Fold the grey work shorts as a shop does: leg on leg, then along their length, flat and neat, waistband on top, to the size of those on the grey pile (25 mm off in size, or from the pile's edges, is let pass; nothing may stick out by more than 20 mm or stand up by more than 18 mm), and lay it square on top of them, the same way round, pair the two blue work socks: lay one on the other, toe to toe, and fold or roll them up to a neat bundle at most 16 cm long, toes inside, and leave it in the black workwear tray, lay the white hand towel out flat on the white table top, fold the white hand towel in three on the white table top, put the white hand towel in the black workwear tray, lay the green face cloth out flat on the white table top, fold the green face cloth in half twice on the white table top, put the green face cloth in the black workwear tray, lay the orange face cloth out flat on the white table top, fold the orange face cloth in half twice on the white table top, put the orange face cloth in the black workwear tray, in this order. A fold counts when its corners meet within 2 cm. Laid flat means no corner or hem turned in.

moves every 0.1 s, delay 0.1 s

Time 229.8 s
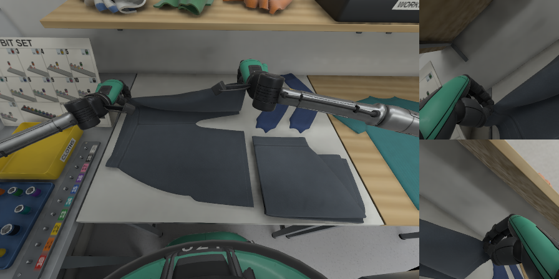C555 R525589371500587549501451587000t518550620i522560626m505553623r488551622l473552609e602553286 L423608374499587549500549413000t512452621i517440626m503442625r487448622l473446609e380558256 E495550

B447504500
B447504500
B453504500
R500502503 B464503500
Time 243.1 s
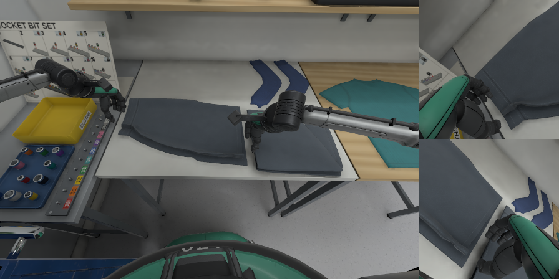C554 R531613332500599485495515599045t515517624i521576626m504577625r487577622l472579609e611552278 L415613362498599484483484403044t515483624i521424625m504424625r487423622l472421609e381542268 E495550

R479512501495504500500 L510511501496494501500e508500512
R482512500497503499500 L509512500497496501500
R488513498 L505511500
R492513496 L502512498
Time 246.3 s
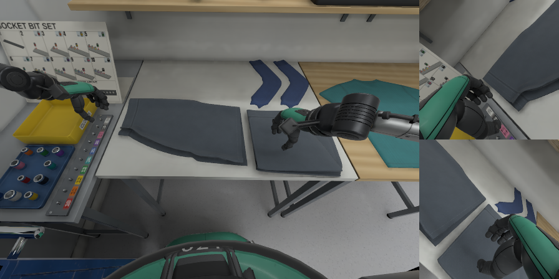C554 R552602328500600500483500599045t515517624i521576626m504577625r487577622l472579609e624536255 L406602354500600499465500406044t515483624i521423625m504423625r487423622l472421609e373538252 E495550

R500499500
hold
B502500501
B508499503
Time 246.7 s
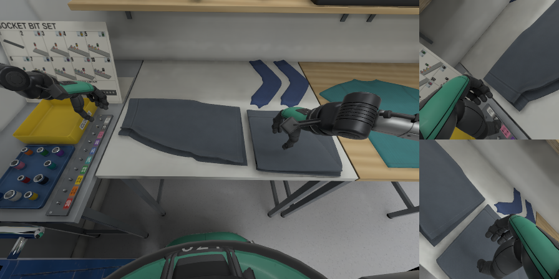C554 R552602328500600500483500599045t515517624i521576626m504577625r487577622l472579609e624536255 L406602354500600500465500406044t515483624i521423625m504423625r487423622l472421609e373538252 E495550

B516497507
B523495510
B530494512
B535494514
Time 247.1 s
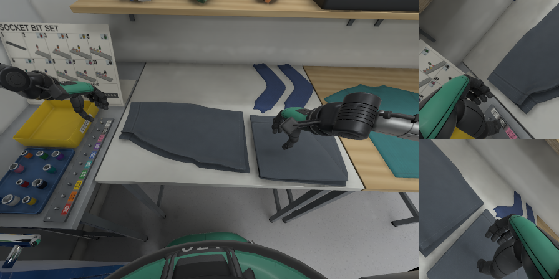C554 R552602328500600500483500599045t515517624i521576626m504577625r487577622l472579609e624536253 L406602354500600500465500406044t515483624i521423625m504423625r487423622l472421609e373538251 E495550

B537494516
B537493516
B535493515
B531494514
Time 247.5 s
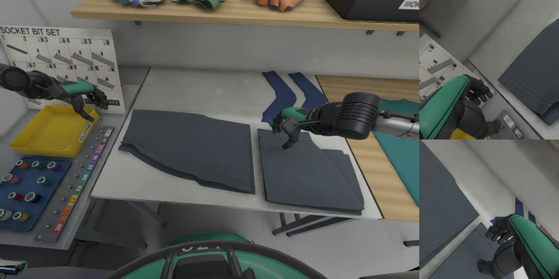C554 R552602328500600500483501599045t515517624i521576626m504577625r487577622l472579609e624536252 L406602354500600500465500406044t515483624i521423625m504423625r487423622l472421609e373538251 E495550

B526496511
B519497508
B510498504
hold
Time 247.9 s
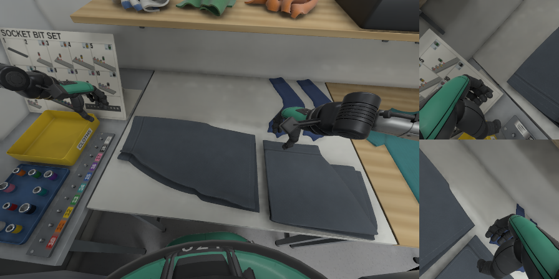C554 R552602328500600499483501599045t515517624i521576626m504577625r487577622l472579609e624536253 L406602353500600500465500406044t515483624i521423625m504423625r487423622l472421609e373538251 E495550

hold
hold
hold
hold
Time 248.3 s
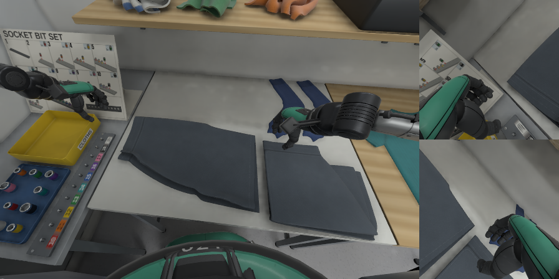C554 R552602328500600500483500599045t515517624i521576626m504577625r487577622l472579609e624536255 L405601354500600500465500406044t515483624i521423625m504423625r487423622l472421609e373538253 E495550

hold
hold
hold
E508503
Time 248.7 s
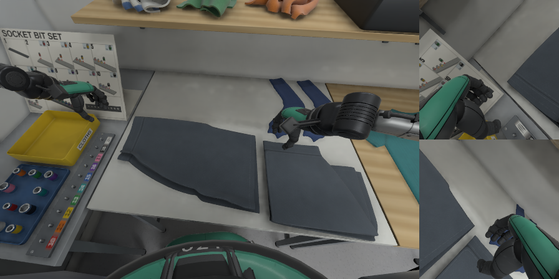C554 R552602328500600500483500599045t515517624i521576626m504577625r487577622l472579609e624536255 L406602354500600500465500406044t515483624i521423625m504423625r487423622l472421609e373538252 E495550

E527511
E547519
E553521
E539515
